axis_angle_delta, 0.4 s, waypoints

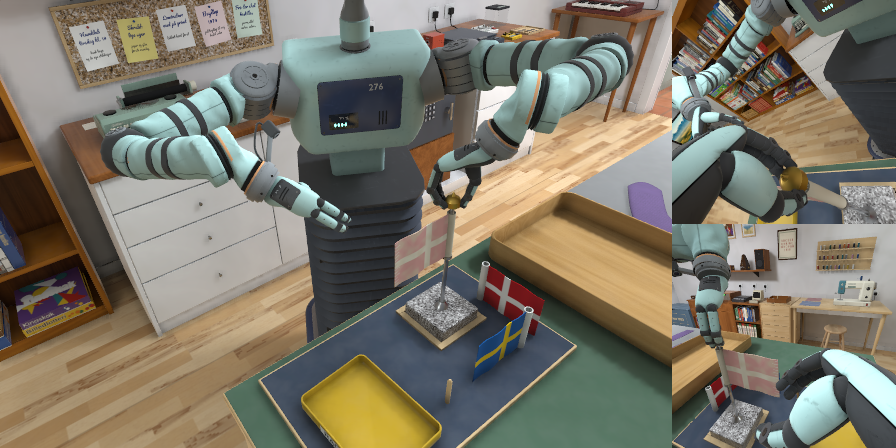R 473 -96 282, -36 62 -70, 87 50 0, 38, tips 13 14 105, 18 65 105, 4 64 105. L 472 100 283, 0 1 -100, 36 93 1, 17, tips 13 -24 104, 20 -55 105, 5 -52 105. Base. Camera 1079 -129 689, -82 4 -57, 10 99 -6

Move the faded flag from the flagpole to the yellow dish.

right position: 0.0 0.0 0.0; gripper: 3.8; thumb: 0.0 0.0 0.0; index: 0.0 0.0 -0.1; middle: 0.0 0.0 0.0
left position: -0.1 0.0 0.4; rotation: -0.02 -0.02 1.00 28.7; gripper: 0.2; thumb: 0.3 -1.5 -0.5; index: -0.1 0.7 -0.2; middle: 0.0 0.7 -0.3
base: 0.0 0.0 0.0
